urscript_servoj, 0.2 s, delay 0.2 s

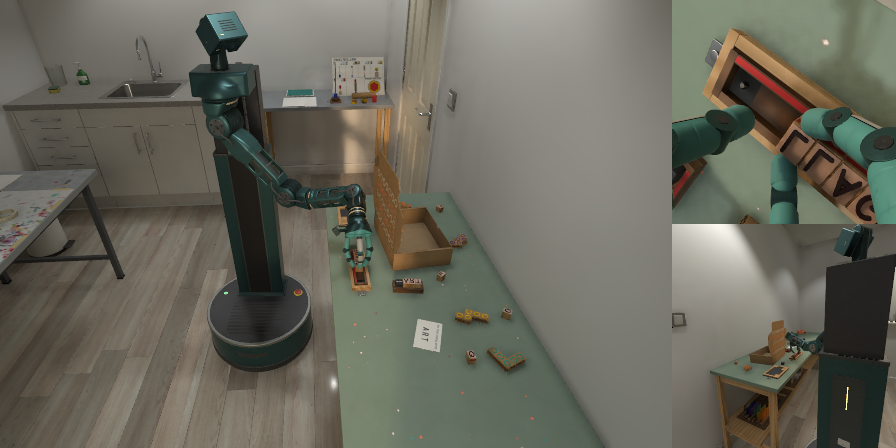R joints -71 37 69 -61 -77 -113, 406 479 50, 45 3 -89, -89 -5 -45, 33, tips 0 -30 152, 19 11 156, -19 11 156. Torso joints 605. Base. Camera 1483 403 929, -83 0 -55, 0 100 -1
servoj([-1.2423, 0.6443, 1.1974, -1.0622, -1.3361, -1.9790])
rq_move(198)
set_thumb([0.000, -0.030, 0.152])
set_index([0.019, 0.011, 0.156])
set_middle([-0.019, 0.011, 0.156])
set_torso([0.605])
set_base([0.000, 0.000, 0.0000])

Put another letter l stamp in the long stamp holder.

servoj([-1.2418, 0.6450, 1.1955, -1.0619, -1.3364, -1.9793])
rq_move(182)
set_index([0.025, 0.015, 0.156])
set_middle([-0.025, 0.014, 0.156])
set_base([0.000, 0.000, 0.0006])
